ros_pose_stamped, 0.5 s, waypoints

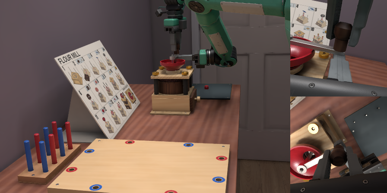R 574 -158 1035, 0 -1 -100, -35 -94 0, 28. L 570 -160 991, 100 8 -1, 8 -100 0, 0. Base. Camera 317 1379 1253, 24 -93 -26, -97 -24 -6
right_pose: {position: {x: 0.5737, y: -0.1581, z: 1.0354}, orientation: {x: 0.984, y: -0.180, z: 0.003, w: 0.002}}
right_gripper: {position: 0.0283}
left_pose: {position: {x: 0.5699, y: -0.1595, z: 0.9906}, orientation: {x: -0.711, y: -0.028, z: -0.702, w: 0.028}}
left_gripper: {position: 0.0000}
base: {forward: 0.0000, left: 0.0000, turn_left: 0.000}

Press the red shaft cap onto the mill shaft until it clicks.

right_pose: {position: {x: 0.5723, y: -0.1573, z: 1.0334}, orientation: {x: 0.984, y: -0.180, z: 0.003, w: 0.002}}
right_gripper: {position: 0.0433}
left_pose: {position: {x: 0.5703, y: -0.1600, z: 0.9913}, orientation: {x: -0.709, y: -0.027, z: -0.704, w: 0.027}}
base: {forward: 0.0001, left: 0.0000, turn_left: 0.000}
